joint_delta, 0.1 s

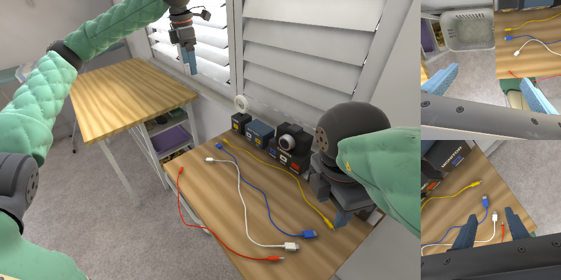R joints 112 27 -106 107 -81 78 -93, 724 15 166, 13 -2 -99, -16 -99 0, 49. L joints 153 80 -129 114 108 -107 33, 573 549 331, 0 0 -100, 0 -100 0, 110. Torso joints 539. Camera 459 -151 575, 16 76 -64, 95 -30 -12

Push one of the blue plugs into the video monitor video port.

R475484473511448467554492 L501499501499501499500500 T498
